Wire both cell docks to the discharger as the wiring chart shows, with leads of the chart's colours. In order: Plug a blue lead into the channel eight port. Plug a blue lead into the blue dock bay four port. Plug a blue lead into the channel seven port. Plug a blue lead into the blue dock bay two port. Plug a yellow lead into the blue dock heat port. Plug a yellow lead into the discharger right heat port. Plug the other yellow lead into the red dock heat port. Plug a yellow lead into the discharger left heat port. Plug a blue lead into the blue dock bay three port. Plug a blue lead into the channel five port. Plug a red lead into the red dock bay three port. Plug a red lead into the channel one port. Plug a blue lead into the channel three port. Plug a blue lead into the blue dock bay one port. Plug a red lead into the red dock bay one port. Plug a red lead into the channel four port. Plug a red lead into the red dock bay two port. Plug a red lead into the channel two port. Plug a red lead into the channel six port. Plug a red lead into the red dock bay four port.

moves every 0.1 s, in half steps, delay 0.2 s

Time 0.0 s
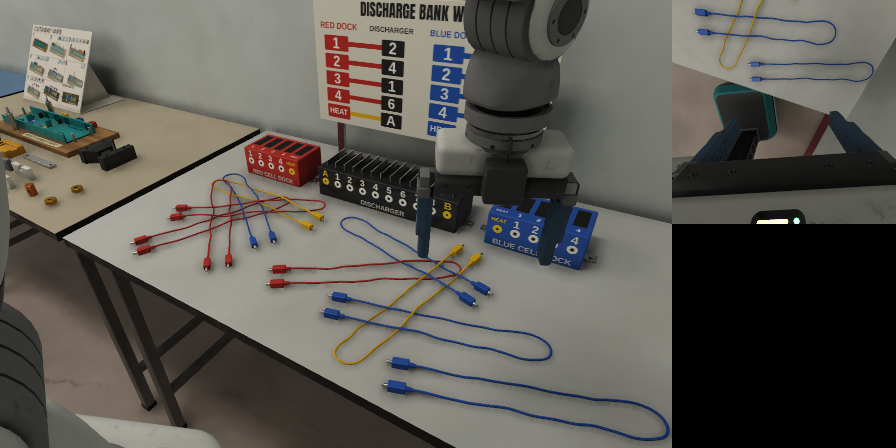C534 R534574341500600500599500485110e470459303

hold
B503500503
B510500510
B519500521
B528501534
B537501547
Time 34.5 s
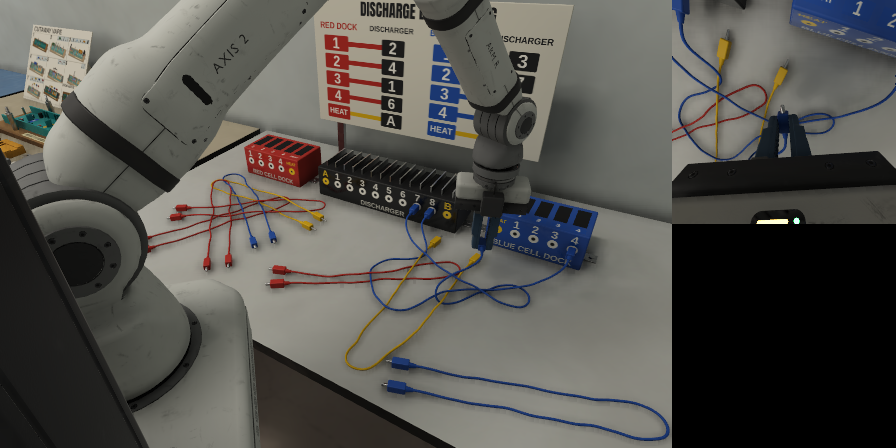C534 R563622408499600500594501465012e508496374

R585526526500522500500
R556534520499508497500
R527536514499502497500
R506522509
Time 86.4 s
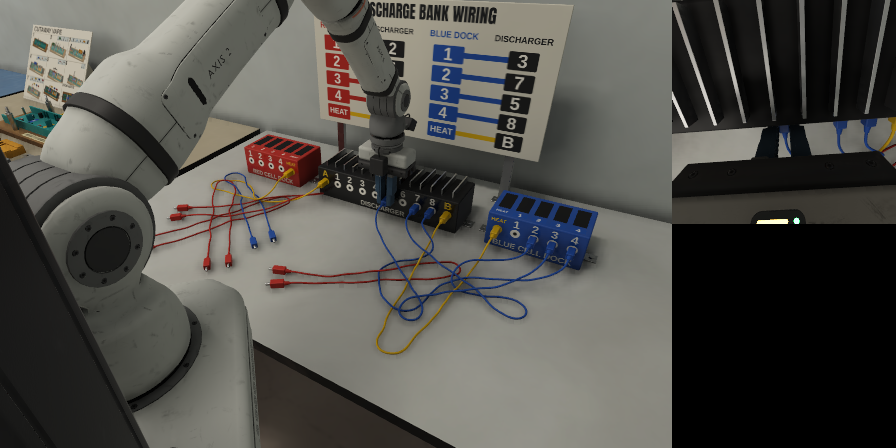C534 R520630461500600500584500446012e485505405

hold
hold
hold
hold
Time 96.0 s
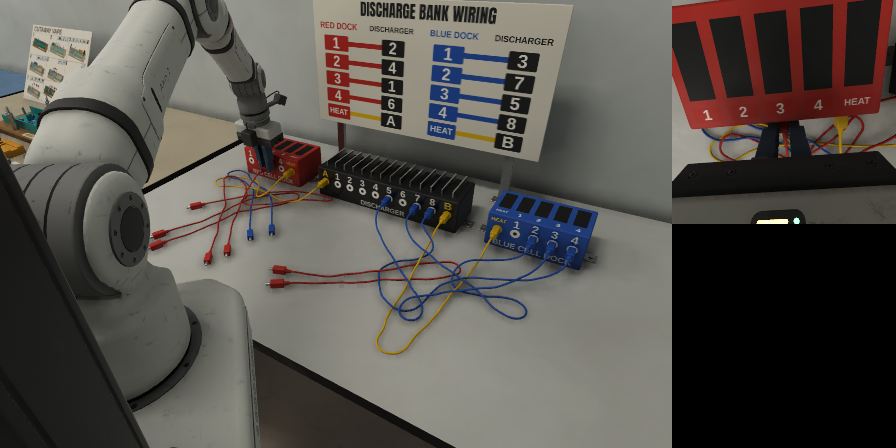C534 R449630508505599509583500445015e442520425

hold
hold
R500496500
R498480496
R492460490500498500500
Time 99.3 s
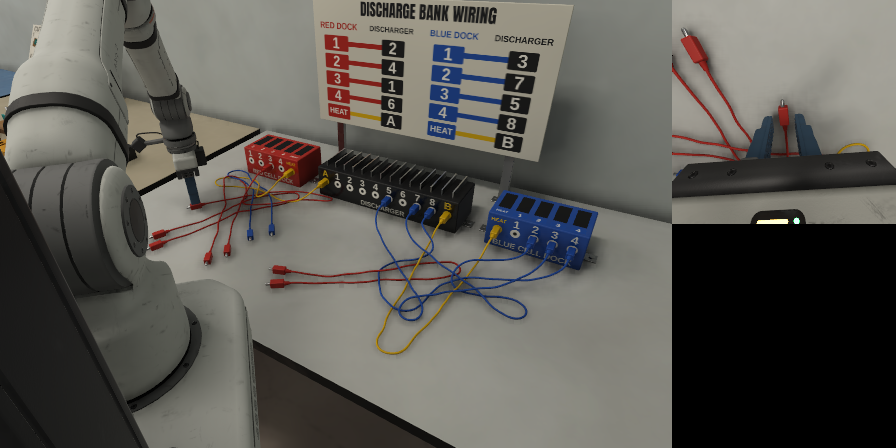C534 R409637479500600500464500593026e421508418

hold
hold
R500498500500500500474
hold
hold
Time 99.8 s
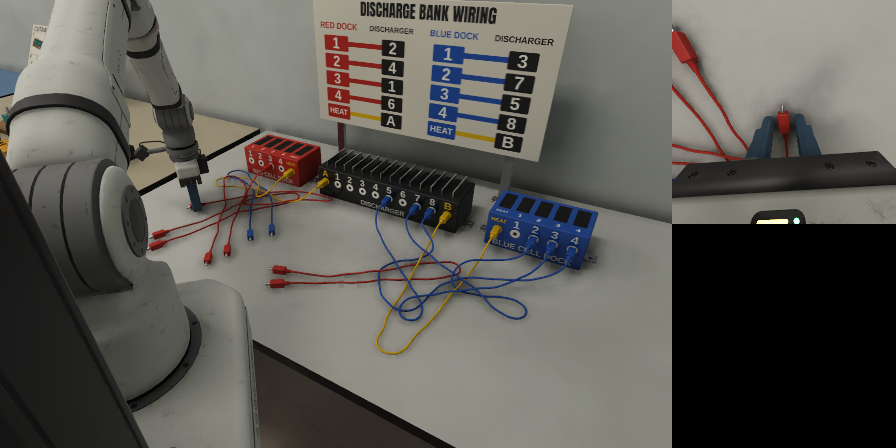C534 R409639479500600500464500593026e420509419

hold
hold
hold
hold
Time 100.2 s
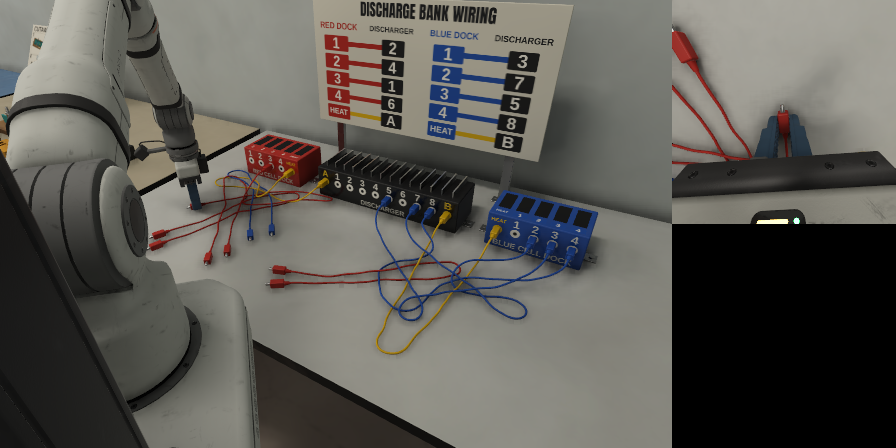C534 R409639479500600500464500593012e420509419

hold
R505480499
R514456499500504500500
R532428498500520500500
R550418495500542500500
R573434491500572500500
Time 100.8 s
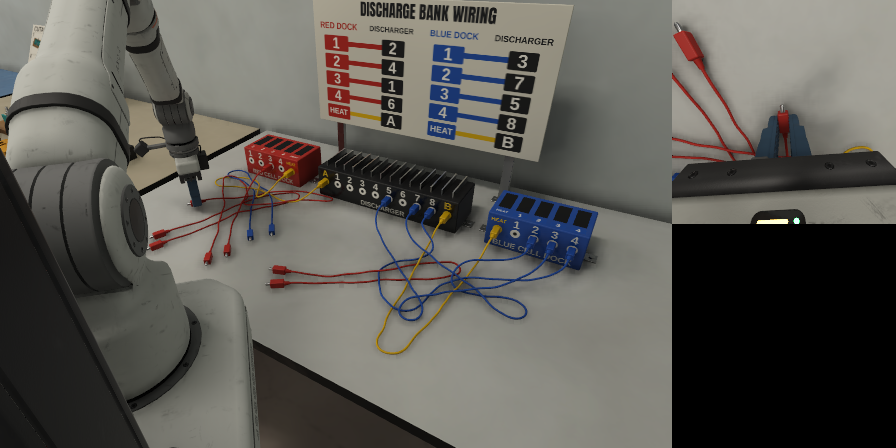C534 R412631479500600500469500595012e423504416

R592460488498596499500
R604484486498608499500
R607494485498610499500
R607498485498610499500
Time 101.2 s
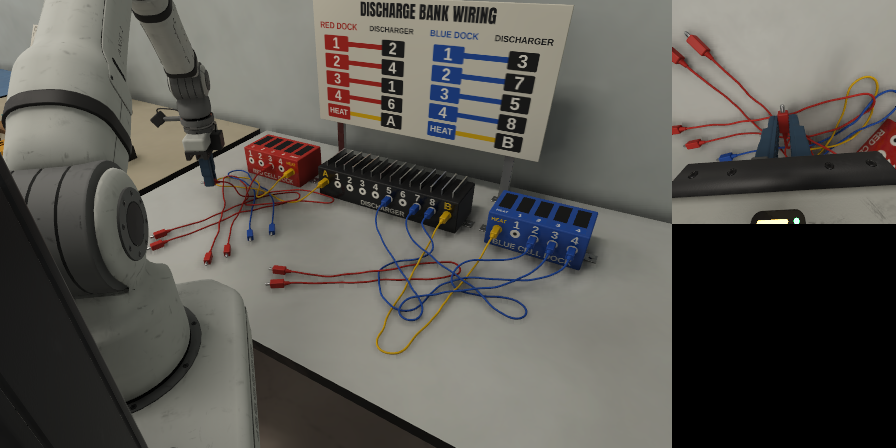C534 R429622477500600500529500596012e433495412

R607500485498610499500
R607500485499610497500
R607500485499610497500
R609500486501610498500
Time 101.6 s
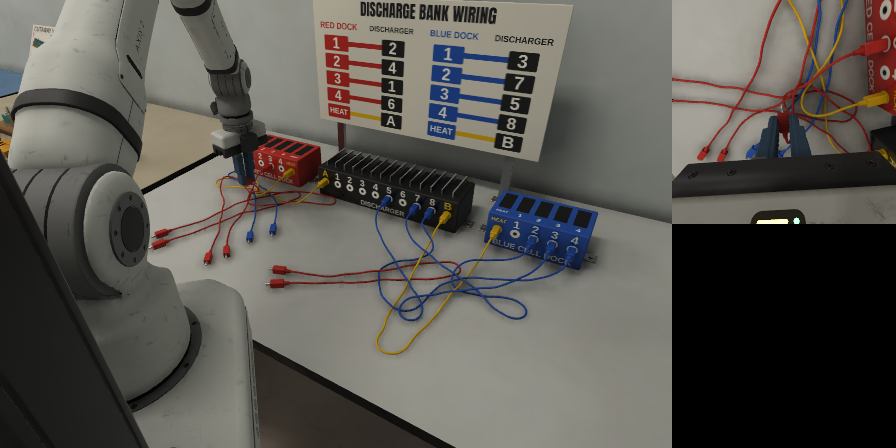C534 R448622474499600500583501556012e445494411

R608500491500610500500
R610500496498606499500
R608504502498594499500
R598518512499562497500
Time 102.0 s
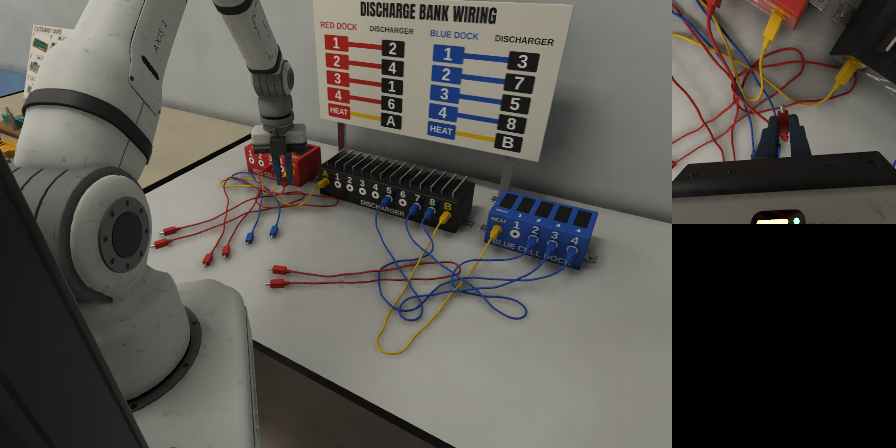C534 R470622472499600500598501483012e457495410

R580530518501532498500
R550538518
R524538514
R508524507
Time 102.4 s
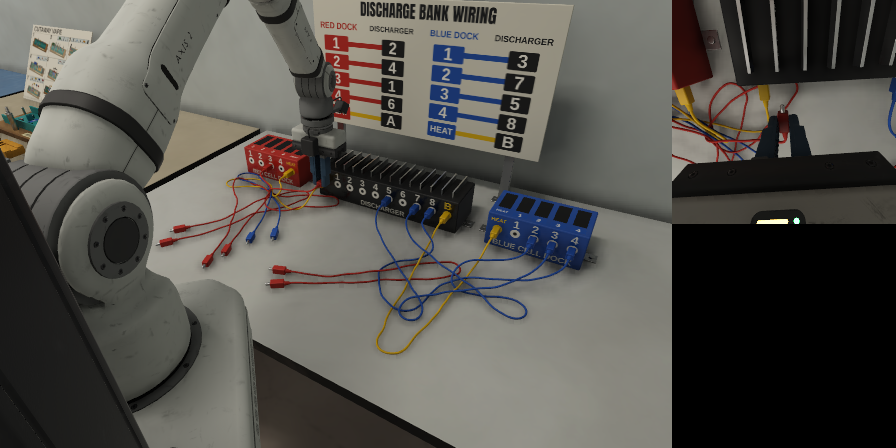C534 R488626475500600500584500446012e467503412

hold
R501500498500500500500
hold
R500500500
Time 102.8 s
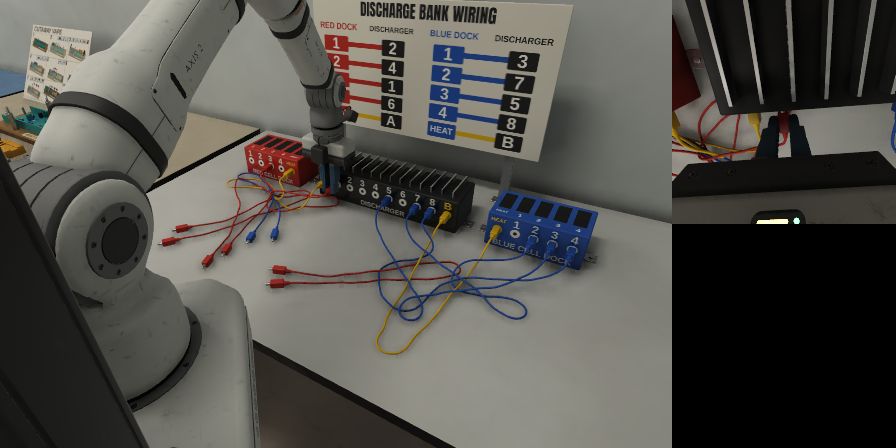C534 R490630476500600500584500446012e467506413

hold
R501498503500502500500
R505498508
R507498511
R509500512
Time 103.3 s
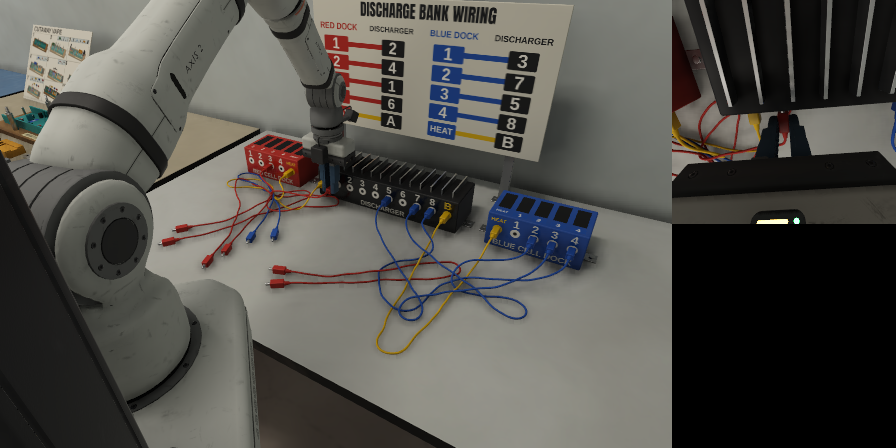C534 R490630477500600500584500445012e467506414

R511500513
R511500516
R512500519
R513500517
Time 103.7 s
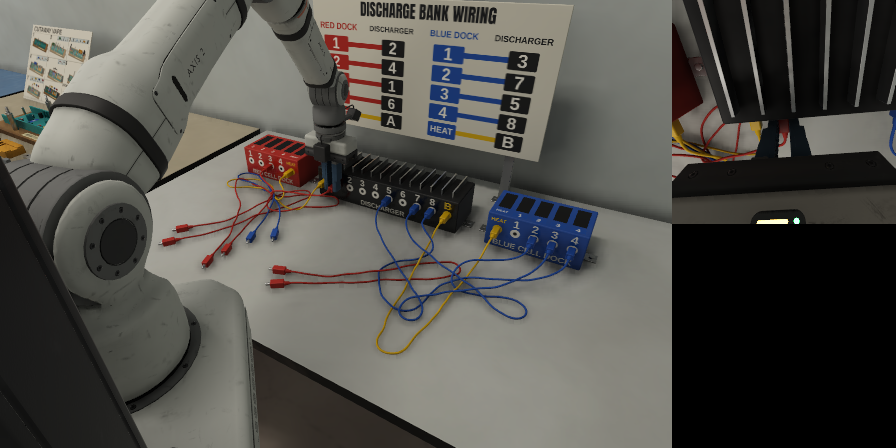C534 R491630478499600499584500445012e468508414

R511500516
R505500508
R500500500
R499500497
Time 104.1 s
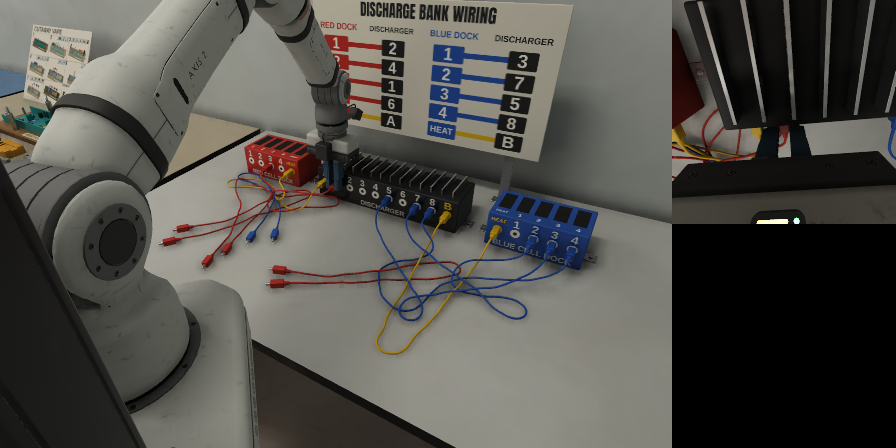C534 R492630479499600499584500445012e469509415

hold
hold
R498500496500500500514
hold
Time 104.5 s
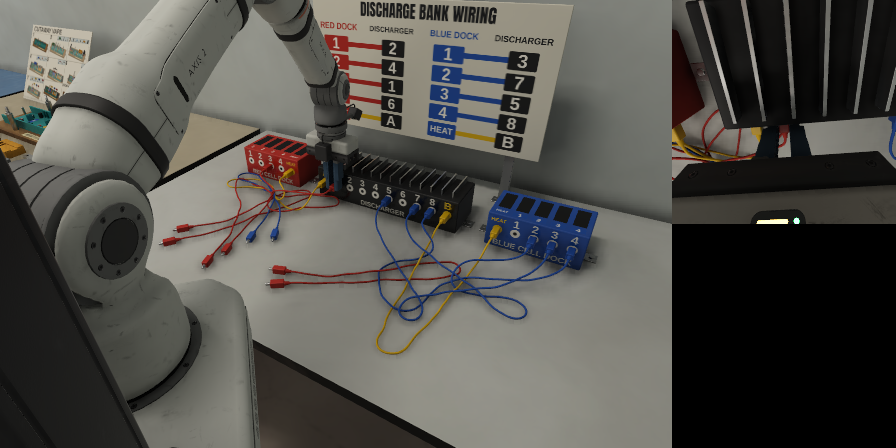C534 R492630479500600500584500445012e468508414

hold
R500498500
R500496500
R498478496
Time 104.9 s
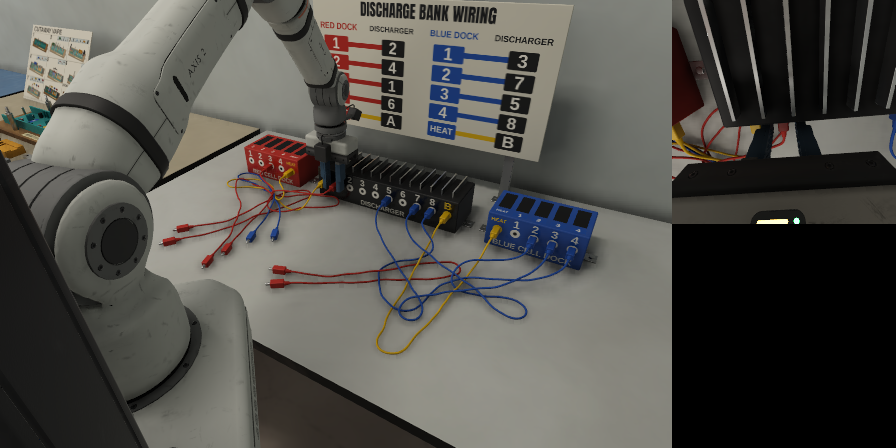C534 R492630479500600500584500445026e468508414

R492458490500498500500
R475448476500482500500
R459456463500462500500
R451476461500430500500
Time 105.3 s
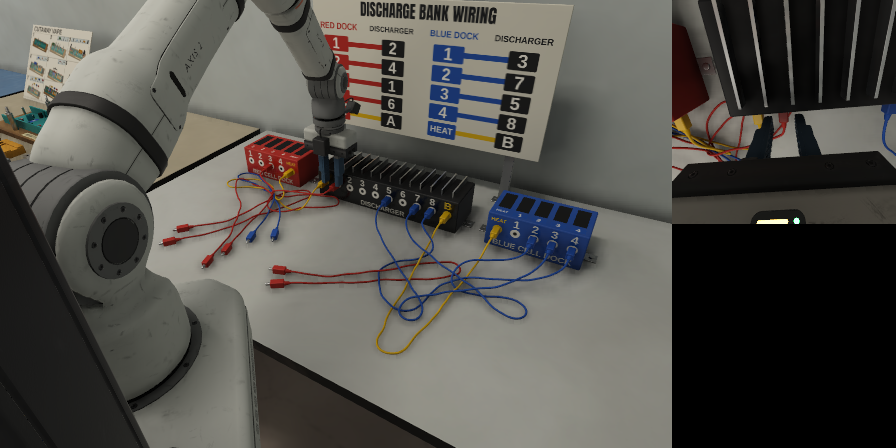C534 R490623477500600500586500449026e466502411

R453496465500404500500
R457506467497390501500
R459506468499388502500
R458506470500386500500
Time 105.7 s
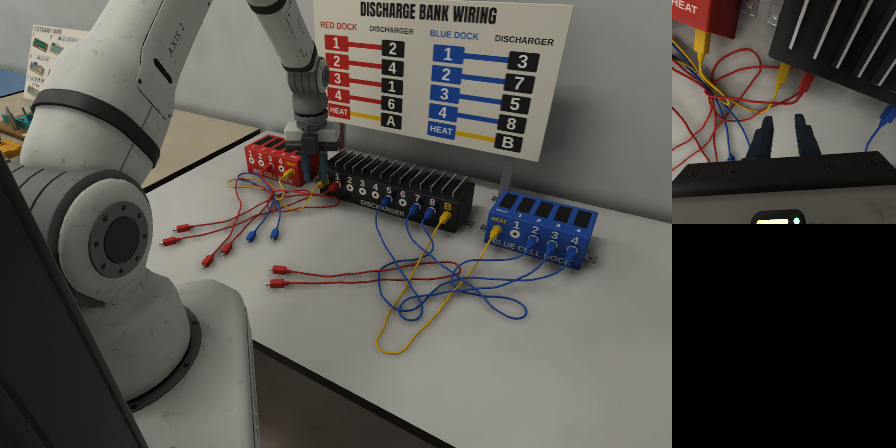C534 R479621468500600500599500516026e461494408

R459506468500386500500
R459506468500386500500
R459504468499388502500
R459504468500388500500
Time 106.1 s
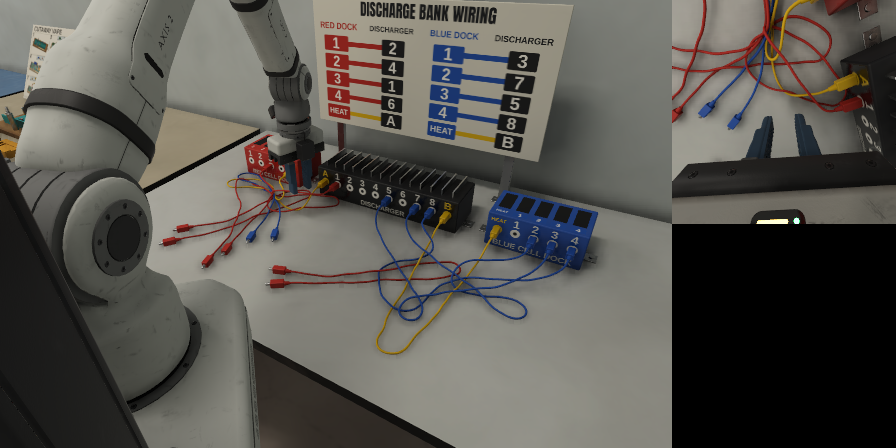C534 R471622462500600500557500582026e457490406

R459506471500386500500
R458506470500386500500
R459506468499388502500
R459506468499388502500
